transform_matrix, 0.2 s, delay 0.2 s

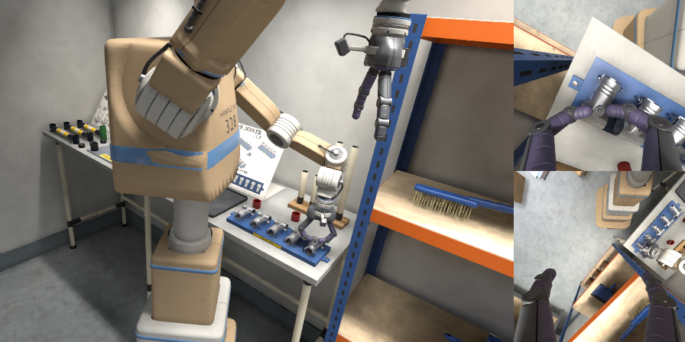R 364 -189 541, 0 0 -100, 0 100 0, 126, tips 0 -74 146, 0 74 147. L 399 125 48, -1 0 -100, -100 7 1, 17, tips 0 17 130, 0 -16 131. Base. Camera 155 -788 670, 2 92 -39, 99 2 10
right matrix: -1.000 0.000 -0.002 0.364 0.000 1.000 0.000 -0.189 0.002 0.000 -1.000 0.541; gripper: 0.126; thumb: 0.000 -0.074 0.146; index: 0.000 0.074 0.147
left matrix: -0.072 -0.997 -0.006 0.399 -0.997 0.072 -0.002 0.125 0.002 0.006 -1.000 0.048; gripper: 0.017; thumb: 0.000 0.017 0.130; index: 0.000 -0.016 0.131
base: 0.000 0.000 0.000

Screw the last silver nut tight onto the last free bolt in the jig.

right matrix: -1.000 0.000 -0.001 0.364 0.000 1.000 -0.001 -0.189 0.001 -0.001 -1.000 0.541
left matrix: -0.329 -0.944 -0.007 0.399 -0.944 0.329 -0.008 0.124 0.010 0.004 -1.000 0.047; gripper: 0.003; thumb: 0.000 0.010 0.130; index: 0.000 -0.008 0.131
